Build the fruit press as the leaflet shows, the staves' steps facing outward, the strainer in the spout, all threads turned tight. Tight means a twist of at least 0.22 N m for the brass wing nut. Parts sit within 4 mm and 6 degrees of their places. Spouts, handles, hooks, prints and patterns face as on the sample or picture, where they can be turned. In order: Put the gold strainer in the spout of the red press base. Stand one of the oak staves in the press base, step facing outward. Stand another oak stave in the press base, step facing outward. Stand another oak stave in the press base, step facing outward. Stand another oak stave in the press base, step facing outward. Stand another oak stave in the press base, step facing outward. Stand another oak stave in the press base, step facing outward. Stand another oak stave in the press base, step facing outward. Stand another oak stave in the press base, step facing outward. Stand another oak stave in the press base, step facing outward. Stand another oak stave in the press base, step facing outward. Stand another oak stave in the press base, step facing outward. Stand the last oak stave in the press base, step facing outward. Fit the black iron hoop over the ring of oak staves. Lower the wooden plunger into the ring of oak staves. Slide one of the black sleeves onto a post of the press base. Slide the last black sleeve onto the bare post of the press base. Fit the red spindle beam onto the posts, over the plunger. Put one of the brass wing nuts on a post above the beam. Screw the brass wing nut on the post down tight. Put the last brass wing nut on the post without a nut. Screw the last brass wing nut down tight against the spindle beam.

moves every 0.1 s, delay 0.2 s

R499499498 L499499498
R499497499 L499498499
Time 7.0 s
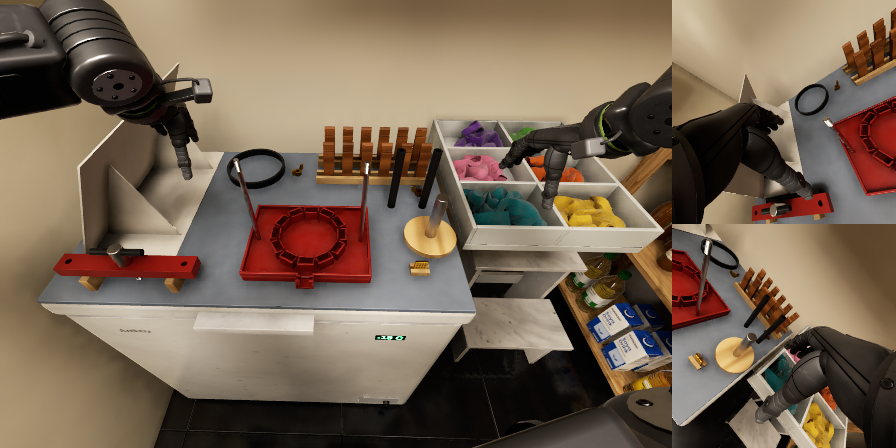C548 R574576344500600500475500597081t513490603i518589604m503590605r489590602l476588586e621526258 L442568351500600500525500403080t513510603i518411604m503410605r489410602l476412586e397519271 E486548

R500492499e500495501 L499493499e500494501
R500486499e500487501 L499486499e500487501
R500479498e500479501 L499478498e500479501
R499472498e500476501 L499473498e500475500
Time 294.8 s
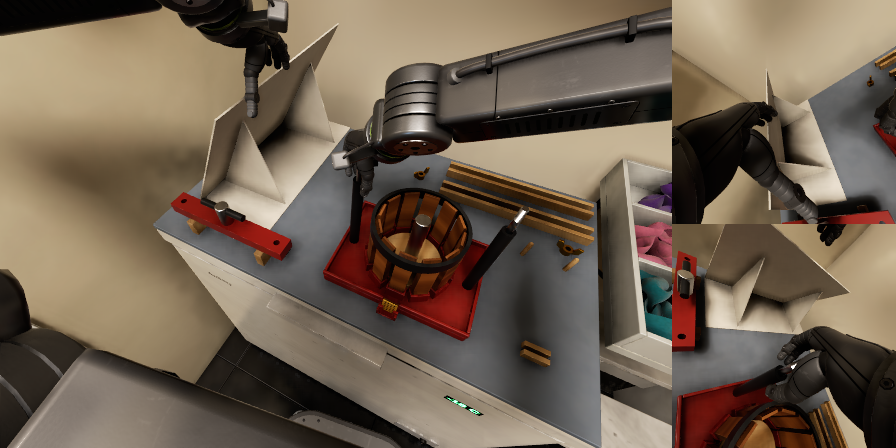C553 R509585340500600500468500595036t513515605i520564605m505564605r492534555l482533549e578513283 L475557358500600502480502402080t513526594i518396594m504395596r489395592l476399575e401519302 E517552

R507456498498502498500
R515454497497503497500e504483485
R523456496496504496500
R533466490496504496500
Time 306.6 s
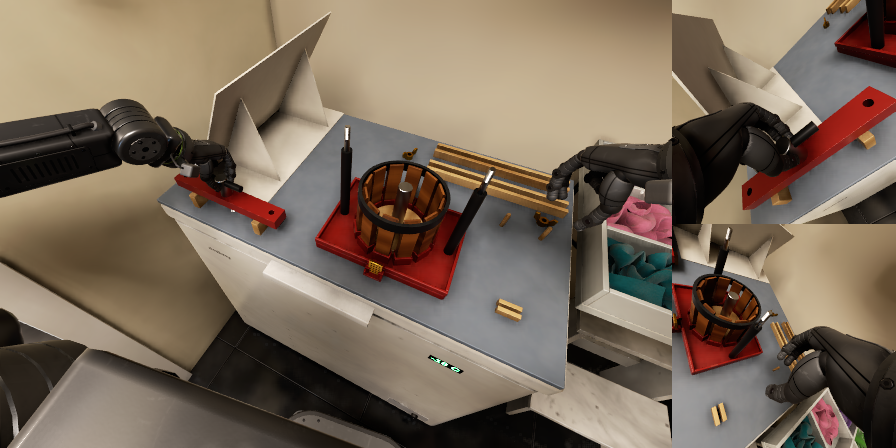C553 R574572314500600500486500599036t513515605i520564605m505564605r492534556l482533550e624525231 L441608363500600500454500411018t513477604i521447605m505446605r491465547l482465543e382548287 E517552

L505461493
L509453489
L513449485499500501500
L516448481
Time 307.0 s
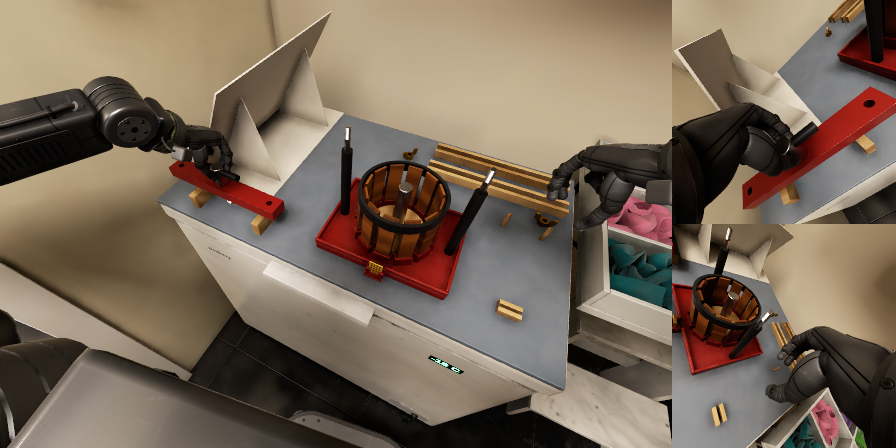C553 R574572314500600500486500599036t513515605i520564605m505564605r492534556l482533550e624525231 L442599361500600500454500411018t513476604i521447605m505446605r491465547l482465543e382548285 E517552

L518448478
L520448477499500500500
L520449477
L520449477498500501500
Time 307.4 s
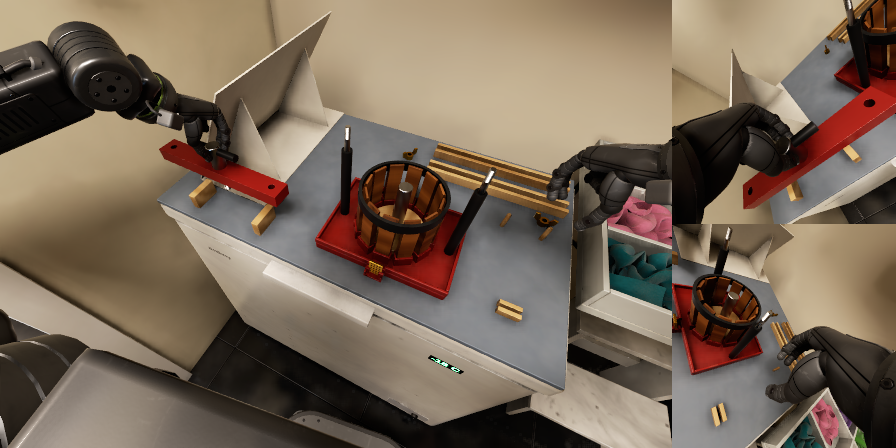C553 R574572314500600500486500599036t513515605i520564605m505564605r492534556l482533550e624525231 L448582355499600499455499411018t513476604i521447605m505446605r491465547l482465543e381546284 E517552

L522452478
L527455481
L534463485
L542470490
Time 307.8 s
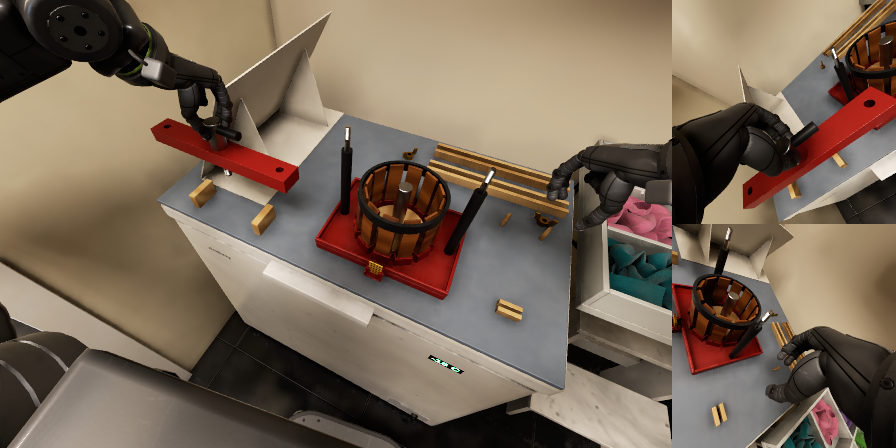C553 R574572314500600500486500599036t513515605i520564605m505564605r492534556l482533550e624525231 L455565348499600497455497411018t513476604i521447605m505446605r491465547l482465543e383541287 E517552

L548477493e527464525
L552481496500500499500e532456522
L553483497e536456520
L554484497i496515494r500499500e540456518
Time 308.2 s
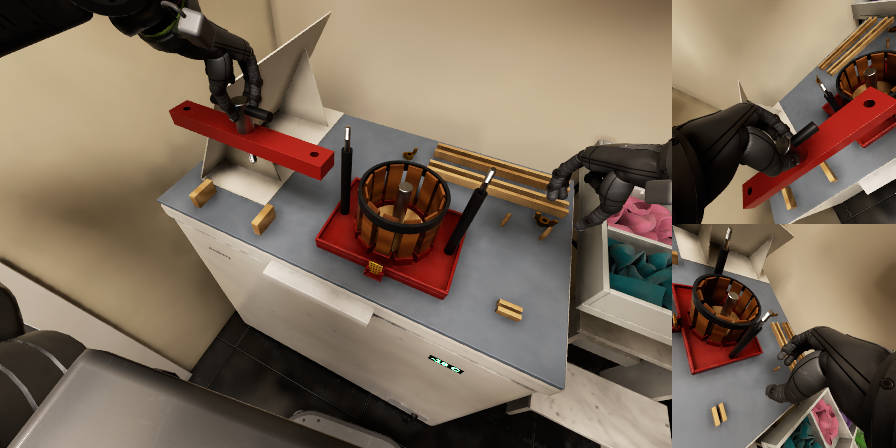C553 R574572314500600500486500599036t513515605i520564605m505564605r492534556l482533550e624525231 L470556345498600497454496411018t513476604i521447605m505446605r491465547l482465543e390531295 E517552

L554485497e543459516
L554484498501500499500e545463515
L553484498e547470515
L553485498e548476515
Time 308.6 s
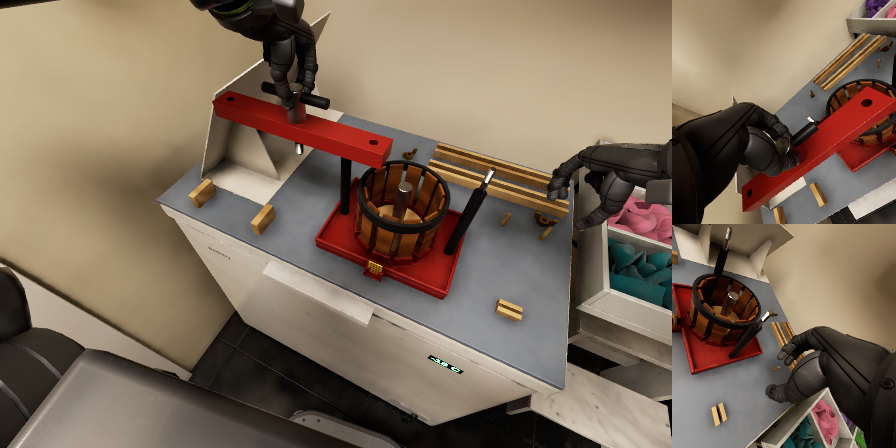C553 R574572314500600500486500599036t513515605i520564605m505564605r492534556l482533550e624525231 L489551345499600497455496411018t513477604i519446605m505446605r491464547l482465543e404515302 E517552

L553489499501499499500e549481514
L553494500e550485513
L552500501502500499500e550489512
L551505502e549494511
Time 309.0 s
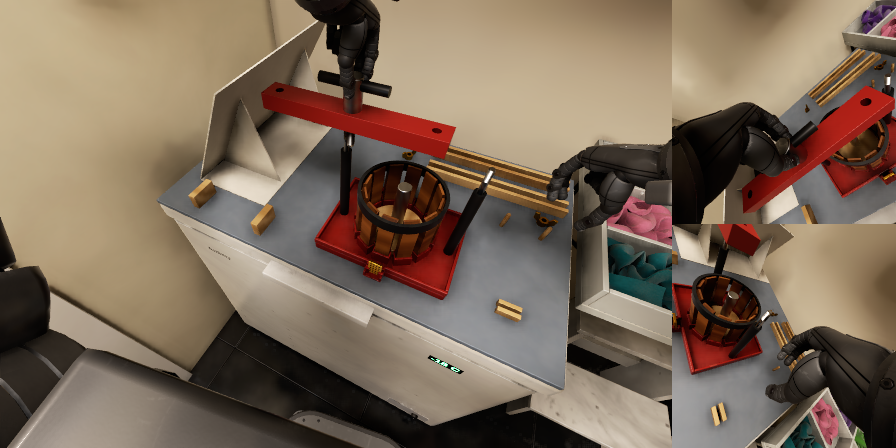C553 R574572314500600500486500599036t513515605i520564605m505564605r492534556l482533550e623525231 L508548345499600497455497411018t513477604i519446605m505446605r491464547l482465543e421506307 E517552

L545509502502500499500e544498510
L535511502e536502509
L523510502e524504507
L511508501e514504504
